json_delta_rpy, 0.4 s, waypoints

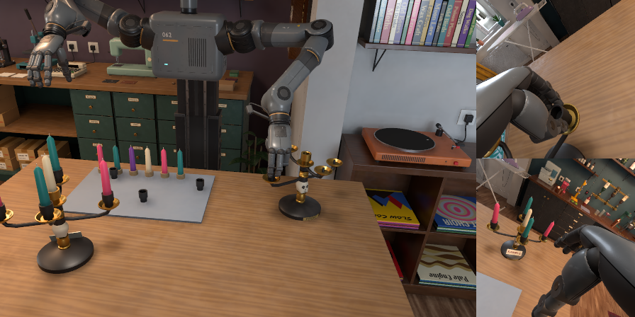R 523 -298 1254, 15 13 -98, 99 -8 14, 96, tips 17 -13 122, 29 106 123, 6 107 125, -18 107 121. L 577 365 1037, 0 -2 -100, -99 -17 0, 19, tips 16 -26 124, 25 -62 125, 6 -60 124, -14 -43 57. Camera 1568 351 1557, -89 -8 -44, -11 99 3

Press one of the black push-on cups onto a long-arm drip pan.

{"right": {"position": {"x": -0.6, "y": -0.7, "z": -0.1}}, "left": {"position": {"x": -3.7, "y": -3.8, "z": -4.3}, "grip": 0.04, "thumb": {"thumb_x": 5.8, "thumb_y": -39.4, "thumb_z": -17.3}, "index": {"index_x": -2.0, "index_y": 23.9, "index_z": -10.0}, "middle": {"middle_x": 0.0, "middle_y": 17.5, "middle_z": -9.1}, "ring": {"ring_x": 0.1, "ring_y": 0.4, "ring_z": 0.0}}}
